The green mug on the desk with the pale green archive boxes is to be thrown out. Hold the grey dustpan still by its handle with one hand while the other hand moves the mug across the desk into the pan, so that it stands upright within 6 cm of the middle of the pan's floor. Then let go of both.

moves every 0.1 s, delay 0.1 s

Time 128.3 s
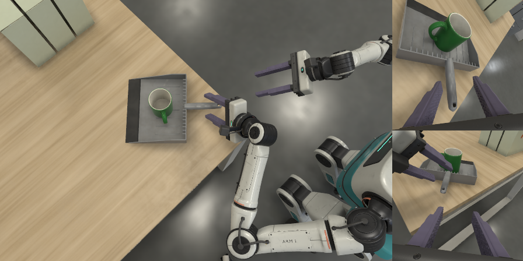C575 R550761360419559500500500600059e662758390 L509766345447565554494434575064e532746238

L490527510e502507503
L489529511500500500482
L491523509
L494516506
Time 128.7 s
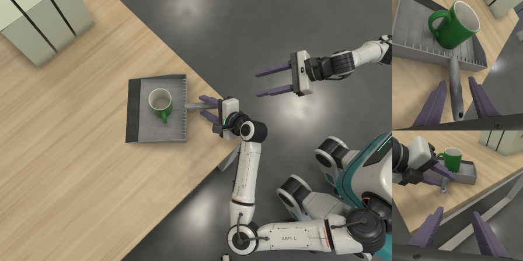C575 R550761360419559500500500600059e662758390 L504778349447566553494434575046e533749240

L497509503
L499503501
hold
L500499500500500500460
L500500500500500500460
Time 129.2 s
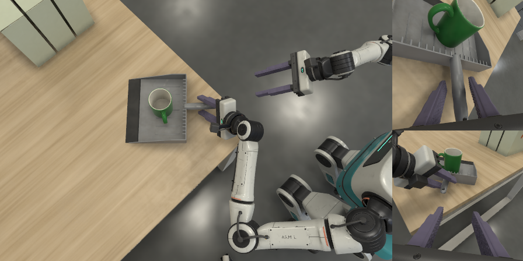C575 R550760360419559500500500600059e662758390 L503781351447566554494434575046e534751241

L500500500500500500460
hold
L500500500500500500460
L500501499500500500490
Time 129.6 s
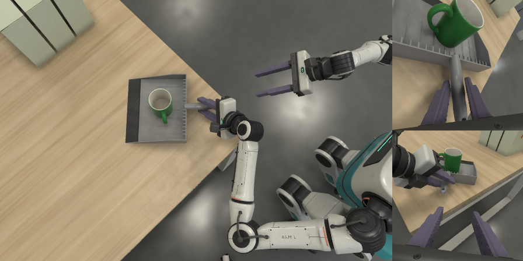C575 R550761360419559500500500600059e662758390 L503781351447566554494434575030e534751241

L500500499500500500490
L500500499500500500490
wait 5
L498501500500503500500
L496501500500506500500
L495501500500510500500
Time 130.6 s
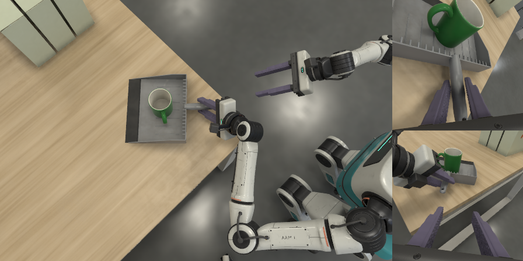C575 R550760360419559500500500600059e662758390 L502781350449566556497434575030e534750239

L494501500500514500500
L492501498500517500500
L491501496500517500500
L490501495500517500500
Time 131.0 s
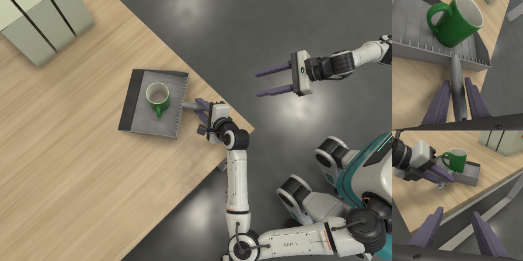C575 R550760360419559500500500600059e662758390 L500781350461566564511434574030e533747233

L489501494500517500500
L489501493500518501500
L489501492500518501500
L488501491500517501500
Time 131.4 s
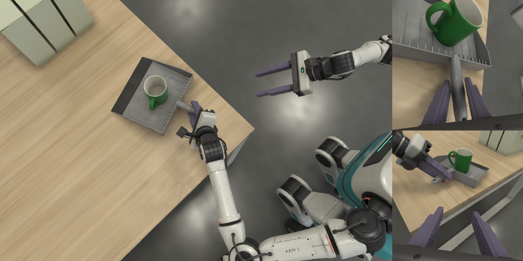C575 R550761360419559500500500600059e662758390 L495781347484566573534434567030e533742228

L488501490500517501500
L488501488500517501500
L488501487500518501500
L487501487500518501500
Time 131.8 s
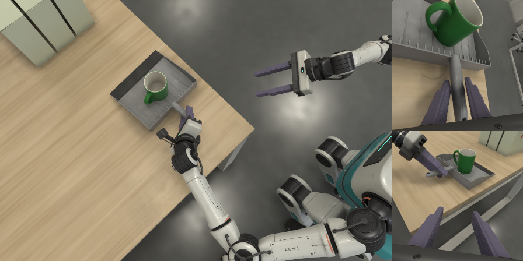C575 R550761360419559500500500600059e662758390 L491781343503566575549434557030e532743231

L487501487501517502500
L488501487501515502500
L489500487500512501500
L491500490500509501500
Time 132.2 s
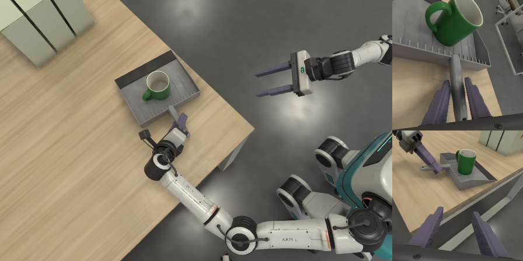C575 R550761360419559500500500600059e662758390 L486781337523565572563433540030e530741243

L494500494501506501500
L497500497501503501500
hold
hold
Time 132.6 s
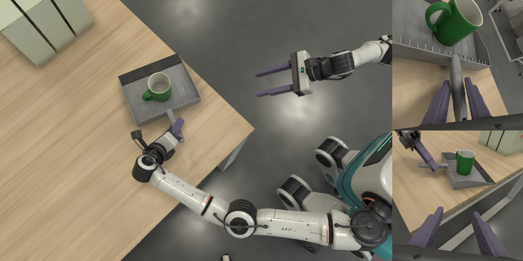C575 R550761360419559500500500600059e662758390 L483781333531566569567433534030e529737253

hold
hold
L498500500
hold
L498500500
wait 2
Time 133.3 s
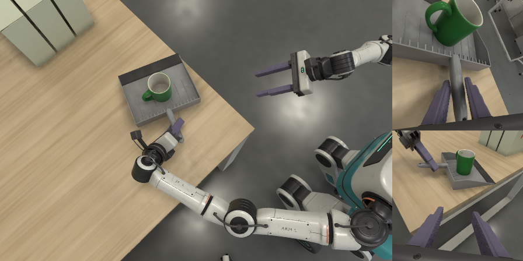C575 R550761360419559500500500600059e662758390 L483781333531566569567433534030e529737253

L498500500501500501526
hold
hold
hold
hold
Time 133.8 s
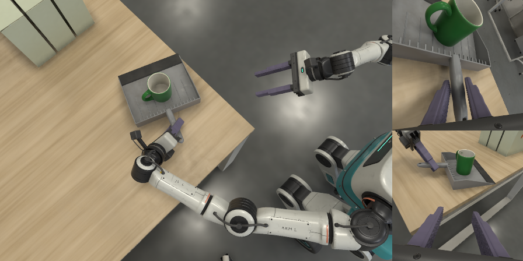C575 R550761360419559500500500600059e662758390 L483781333531566569567434533041e529736254

hold
L500499500
L498493495
L496485489500500500504
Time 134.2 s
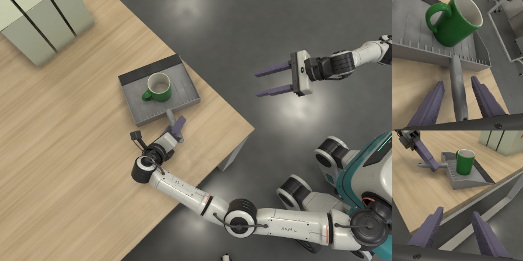C575 R550761360419559500500500600059e662758390 L483780333531565569567434533056e529736253

L494476483
L495470478500499500507
L499467474500497500500
L506466472500495500503
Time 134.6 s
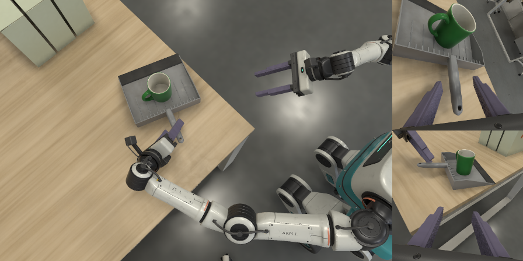C575 R550761360419559500500500600059e662758390 L480769325529566570567434534063e528732243

L509467474500494500500
L511470476500495499500
L509477482500496499500
L506484488500497499500
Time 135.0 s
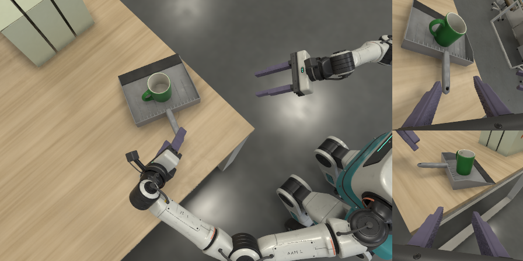C575 R550761360419559500500500600059e662758390 L484755313523566572564434540066e530731226

L503492494
hold
L500500500
hold
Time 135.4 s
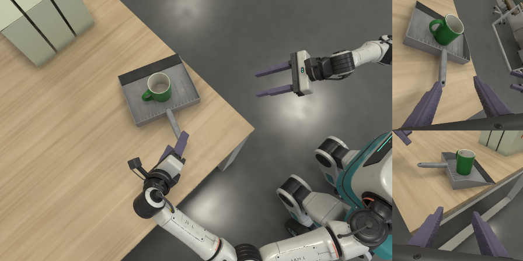C575 R550761360419559500500500600059e662758390 L485752311522566572562434542066e531730224

hold
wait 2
L501500500
hold
hold
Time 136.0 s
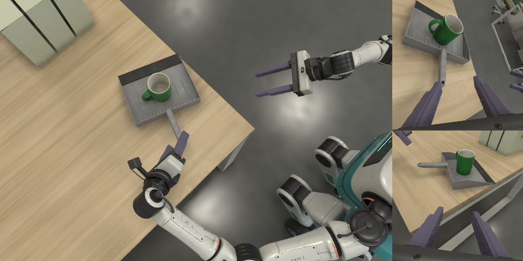C575 R550761360419559500500500600059e662758390 L486752311522566572563434541066e531730224

hold
hold
hold
hold
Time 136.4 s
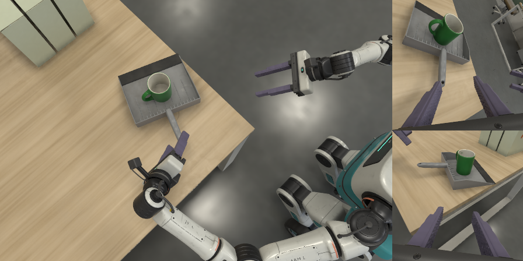C575 R550761360419559500500500600059e662758390 L486752311522566572563434541066e531730224

hold
hold
hold
hold
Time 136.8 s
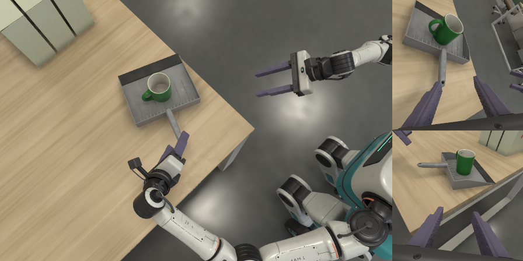C575 R550761360419559500500500600059e662758390 L486752311522566572563434541066e531730224

done
